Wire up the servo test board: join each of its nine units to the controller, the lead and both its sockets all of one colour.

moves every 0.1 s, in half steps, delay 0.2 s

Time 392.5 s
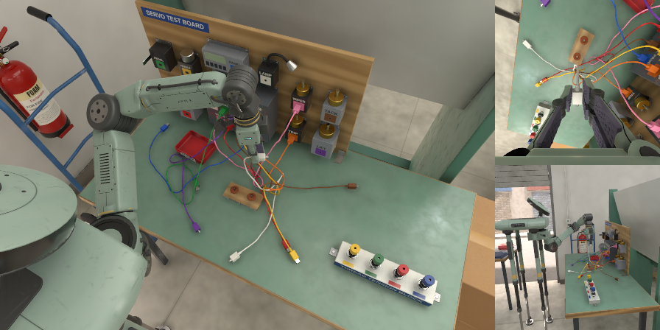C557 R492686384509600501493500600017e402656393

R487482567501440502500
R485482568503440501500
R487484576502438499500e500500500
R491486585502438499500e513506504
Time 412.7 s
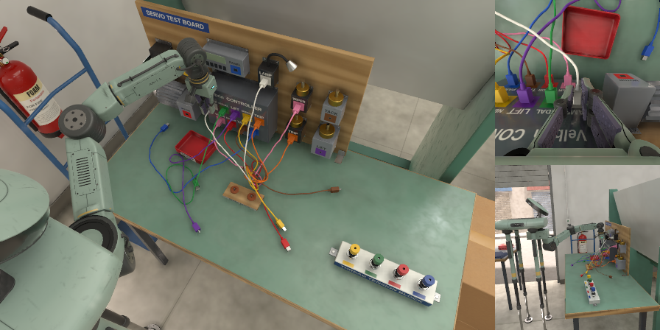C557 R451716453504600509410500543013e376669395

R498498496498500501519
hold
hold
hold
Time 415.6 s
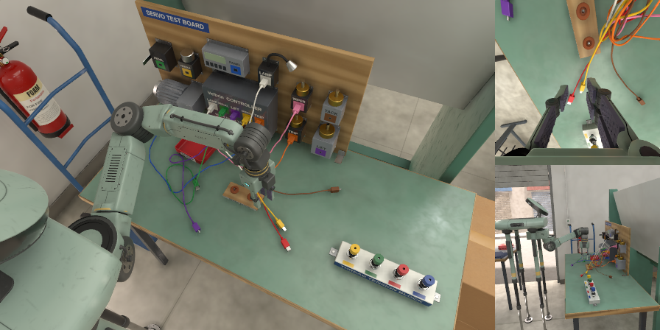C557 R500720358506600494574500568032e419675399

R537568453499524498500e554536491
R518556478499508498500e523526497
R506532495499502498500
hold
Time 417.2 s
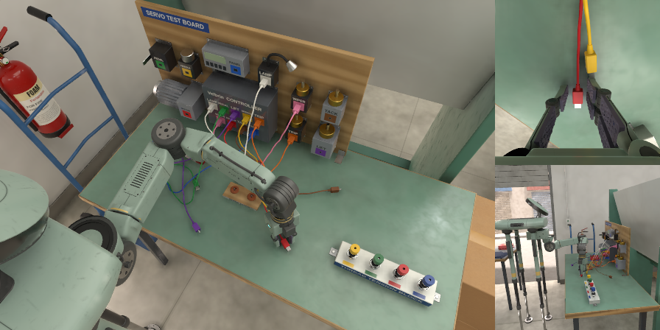C557 R511748344504600493589500546032e433689398

hold
R500500500
hold
hold
hold
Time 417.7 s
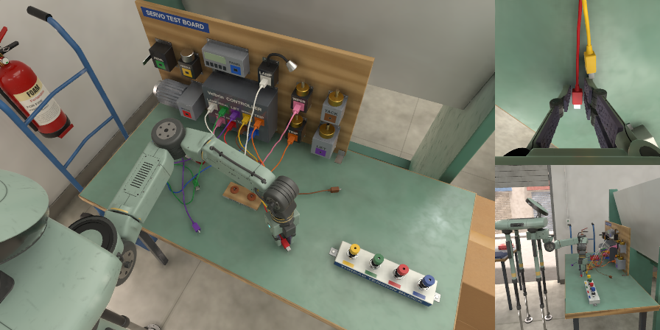C557 R511748344504600493589500546018e433689398

hold
hold
hold
hold
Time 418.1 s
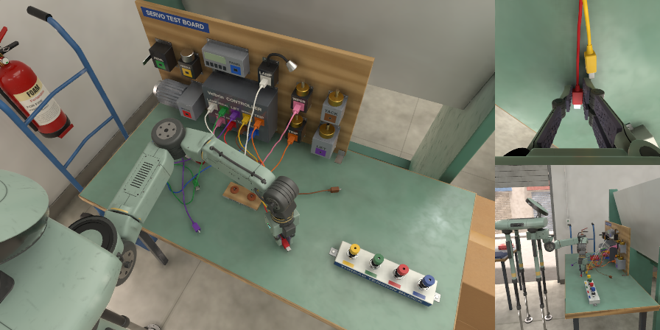C557 R511748344504600493589500546017e433689398

R501472502e496482500
R500442504500496500500e496464496
R501412511500488500500e491454496
R500394522500480500500e486446494
R491388540498472501500e471444496
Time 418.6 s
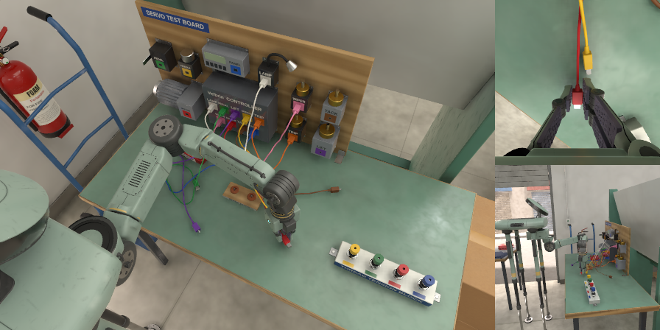C557 R511737346505600493587499550017e431683397

R478392554498466501500e457448499
R459398565500460500500e438448502
R440410568501456502500e423452503
R425426564501454502500e410462503
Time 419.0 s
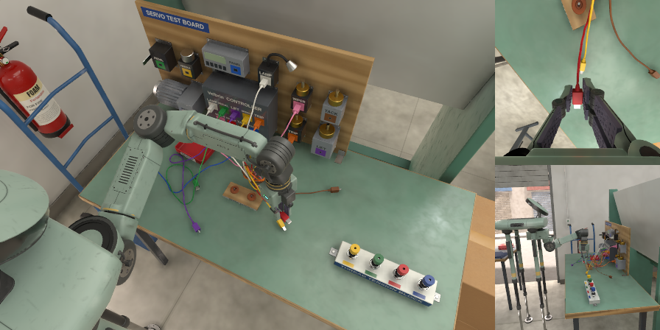C557 R507713357507600494572500570017e422671397

R412436564501450502500e397466500
R403452564500448500500e388474496
R395464566498446501500e381482490
R389478564499444503500e379490482
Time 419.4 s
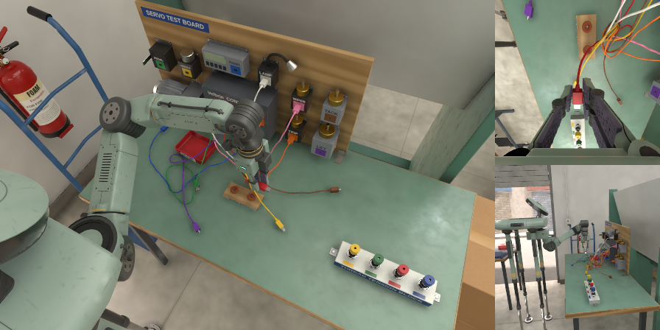C557 R489699371509600497542499591017e400663397

R389490564499442503500e383496476
R391502568501442502500e385504471
R392510570499442503500e389510466
R395518571499442503500e401514463
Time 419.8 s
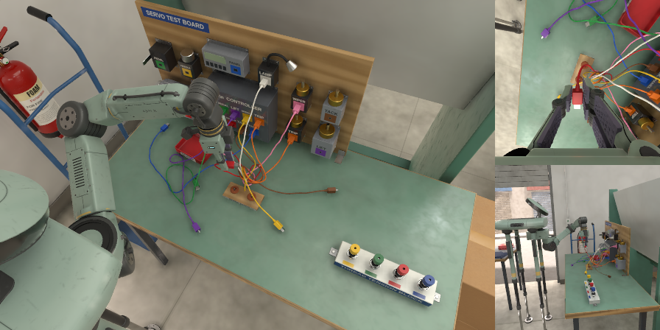C557 R465696385509600500500500600017e373663392

R399524575501444502500e408516459
R402532576501446502500e417520459
R406538576501446502500e428520460
R409544577501448502500e438520462
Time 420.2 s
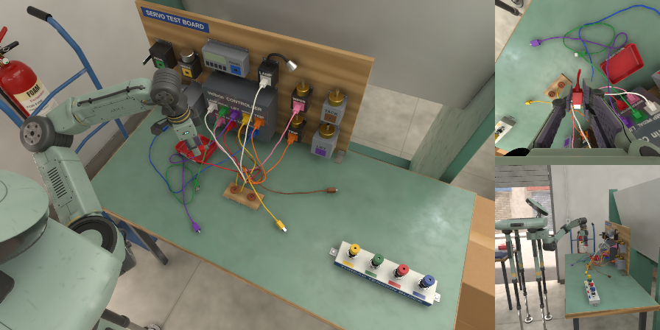C557 R442701401508600503459500591017e353667383

R411548581501450502500e445524465
R415556581500454500500e457526472
R424562581500456500500e468526480
R440570586503460501500
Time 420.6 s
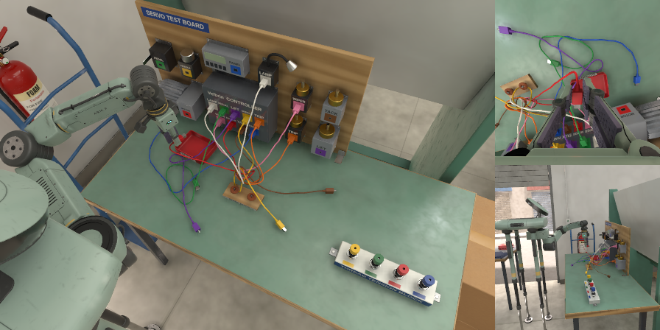C557 R423711418506600505428501570017e341672376

R460574589503466501500
R490568592501472502500
R517556592501480502500e546520546
R529536580503490501500e549510545
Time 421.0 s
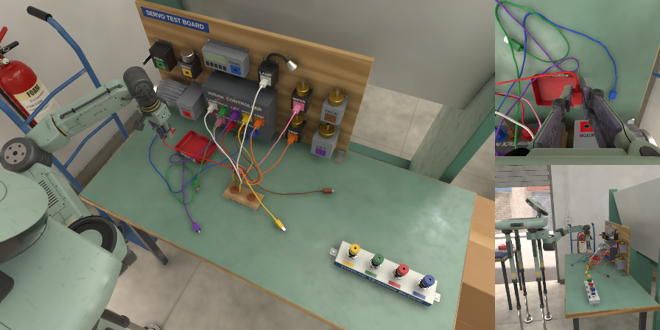C557 R414726437505600506412501548017e341680378

R528514555
R519502529
R509500509
hold
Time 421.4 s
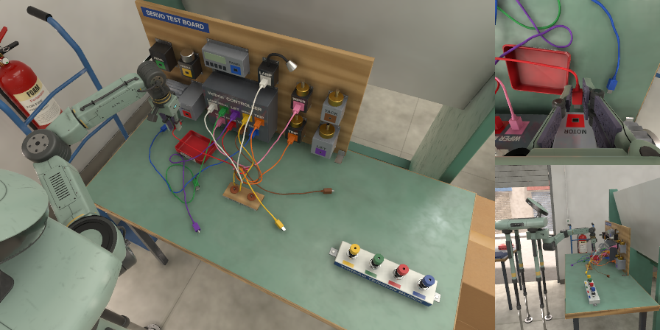C557 R419731449504600507410500544017e349682386

hold
R509500509504498500500
R514500520506498499500
R513500522504500498500
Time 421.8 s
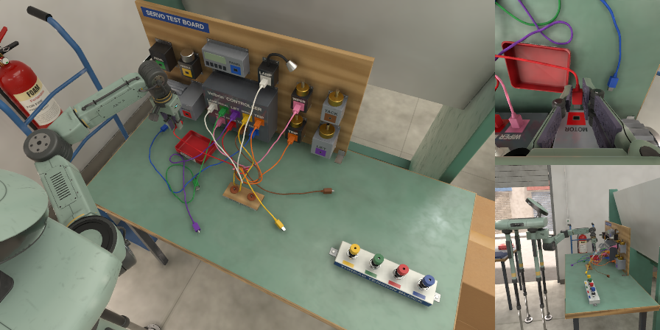C557 R419731450504600509410500544017e349682386

R511500521
R509500518502500499500
R508500516
R508500516
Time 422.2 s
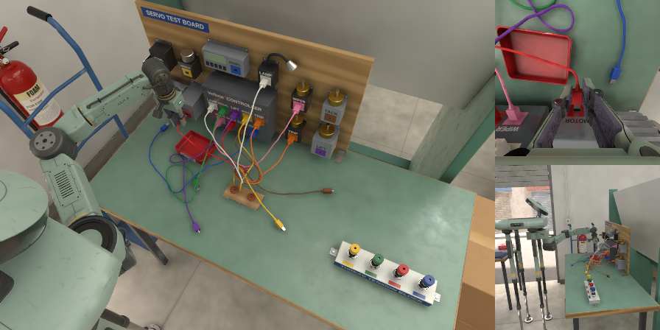C557 R422731455505599510410500543017e352682388

R510498520
R511498521
R512498523e518494509
R509500518
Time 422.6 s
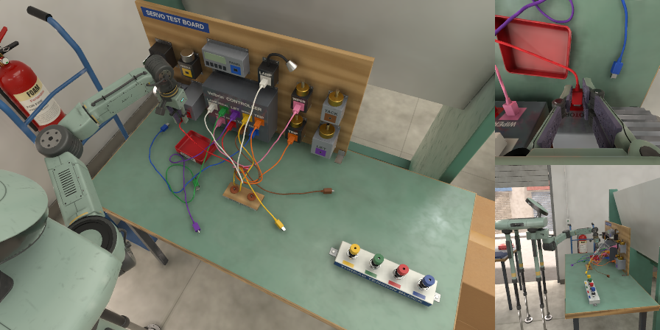C557 R423731458504599509410500543017e356683391

hold
hold
R507500514
R503500505
R498500496
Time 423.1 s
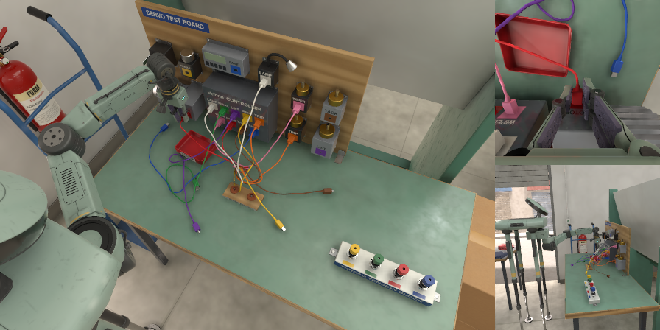C557 R424731458504600508410500543017e357682391

R497500495
hold
hold
R503498505
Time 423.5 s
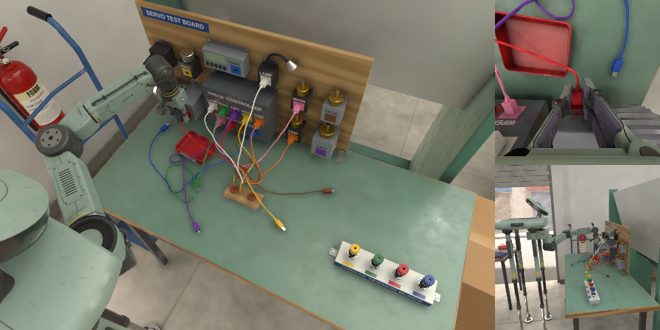C557 R424731458505599511410500543017e355682390

R506498513
R508498516
R510500520
hold
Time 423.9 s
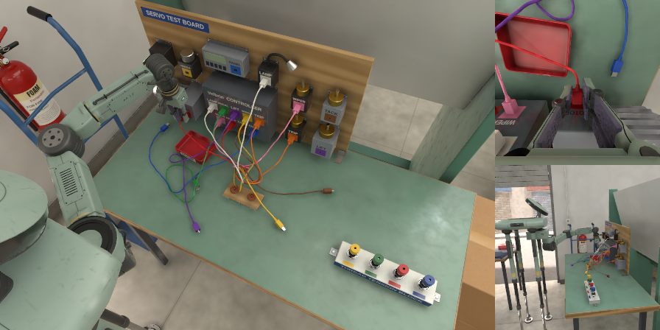C557 R424731458504600508410500543017e357682391

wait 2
R508500516
R504500507
R499500498
R498500496
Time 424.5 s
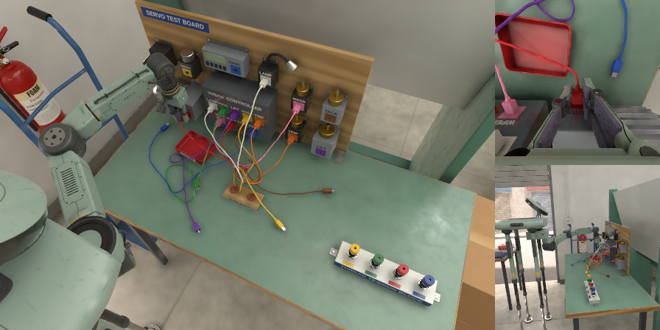C557 R424731458504600508410500543017e357683391

hold
hold
R499498498500500500511
hold
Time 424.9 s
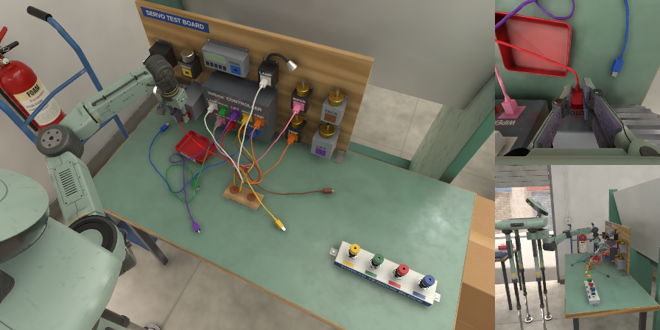C557 R424731458505599511410500543017e355683390

hold
R500500500
R501502502498502501500
R501504502495502503500
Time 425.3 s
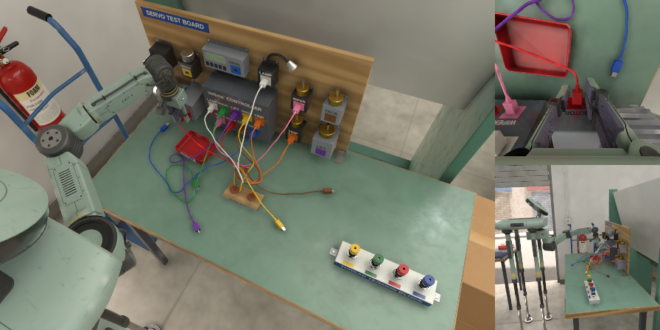C557 R423731458505599511410500543028e355683390

R501504502495502503472e512494505
hold
hold
hold
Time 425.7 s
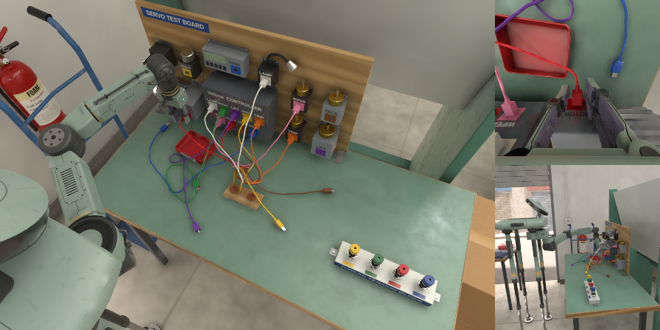C557 R423732458503600508410500545027e357682391

hold
hold
hold
hold
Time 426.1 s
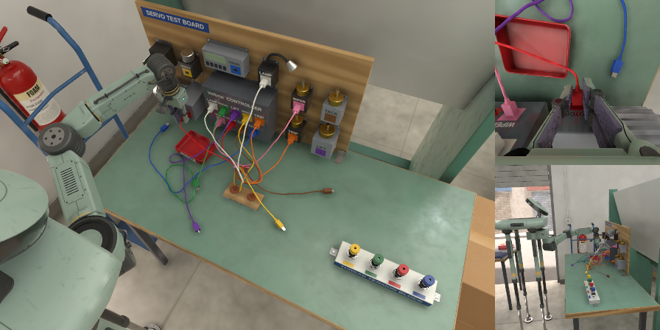C557 R423732458503600508410500545017e357682391

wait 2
R504500507
R506500513
R509502518
R510502520
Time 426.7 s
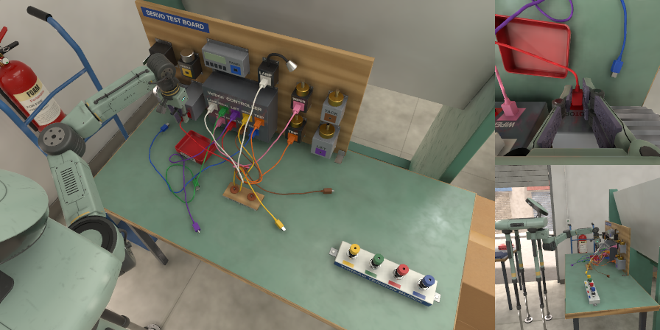C557 R423732458503600507410500544017e358682392

R510502520
hold
hold
hold
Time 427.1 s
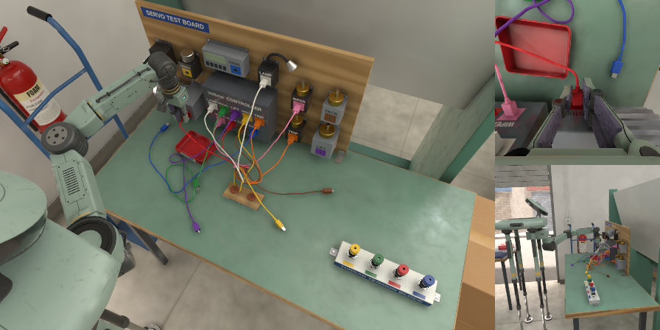C557 R424731458502600505410500544017e359682392

R504502509
R500502500
R499502498
hold
hold
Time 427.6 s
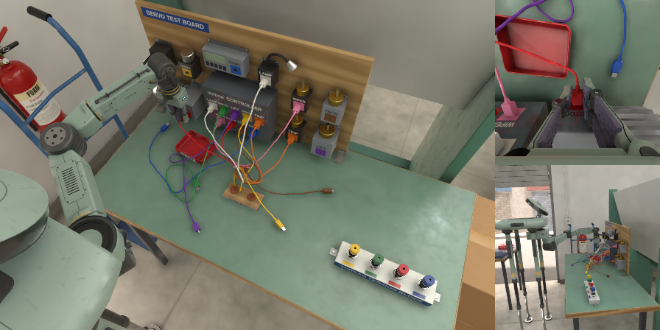C557 R424732458503600508410499544017e357682391

hold
R500500500500502500515
hold
hold
hold
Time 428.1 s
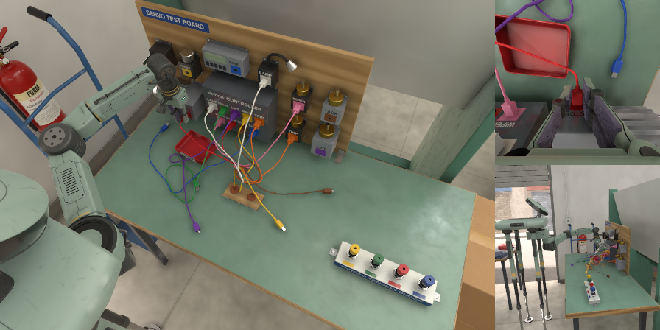C557 R423732458503600508411500545022e357682391

hold
hold
R498498496
R491482482
R486462462e473476478
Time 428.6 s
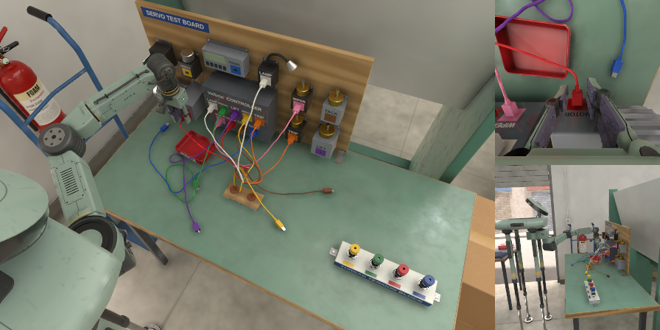C557 R423732458503600508411500545032e357682391

R487444437500512500500e464468469
R496436417499526498500e459468462
R519442403499538498500
R543450398498548501500
